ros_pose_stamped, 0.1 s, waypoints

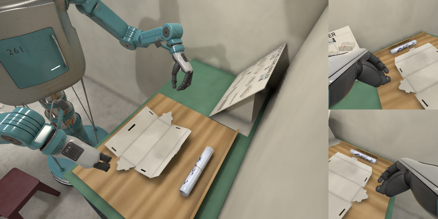R 593 -13 165, -9 41 -91, 98 20 -1, 8, tips 15 35 124, 22 58 125, 4 58 125. L 512 389 165, 8 -42 -91, -98 -20 0, 7, tips 15 -36 125, 21 -58 125, 4 -58 125. Camera 897 -84 673, -47 49 -73, 69 72 4
right_pose: {position: {x: 0.5931, y: -0.0133, z: 0.1652}, orientation: {x: -0.617, y: -0.756, z: -0.135, w: 0.171}}
right_gripper: {position: 0.0080}
right_thumb: {thumb_x: 0.0150, thumb_y: 0.0353, thumb_z: 0.1244}
right_index: {index_x: 0.0215, index_y: 0.0583, index_z: 0.1253}
right_middle: {middle_x: 0.0040, middle_y: 0.0582, middle_z: 0.1251}
left_pose: {position: {x: 0.5120, y: 0.3889, z: 0.1653}, orientation: {x: 0.756, y: -0.618, z: 0.167, w: 0.139}}
left_gripper: {position: 0.0074}
left_thumb: {thumb_x: 0.0150, thumb_y: -0.0356, thumb_z: 0.1245}
left_index: {index_x: 0.0214, index_y: -0.0579, index_z: 0.1254}
left_middle: {middle_x: 0.0041, middle_y: -0.0580, middle_z: 0.1251}

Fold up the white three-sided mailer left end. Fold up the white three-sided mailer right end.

right_pose: {position: {x: 0.5934, y: -0.0134, z: 0.1258}, orientation: {x: -0.618, y: -0.757, z: -0.135, w: 0.163}}
right_thumb: {thumb_x: 0.0155, thumb_y: 0.0349, thumb_z: 0.1241}
right_index: {index_x: 0.0208, index_y: 0.0583, index_z: 0.1246}
right_middle: {middle_x: 0.0041, middle_y: 0.0586, middle_z: 0.1249}
left_pose: {position: {x: 0.5117, y: 0.3884, z: 0.1261}, orientation: {x: 0.756, y: -0.619, z: 0.164, w: 0.135}}
left_gripper: {position: 0.0076}
left_thumb: {thumb_x: 0.0149, thumb_y: -0.0356, thumb_z: 0.1245}
left_index: {index_x: 0.0215, index_y: -0.0578, index_z: 0.1254}
left_middle: {middle_x: 0.0042, middle_y: -0.0582, middle_z: 0.1252}
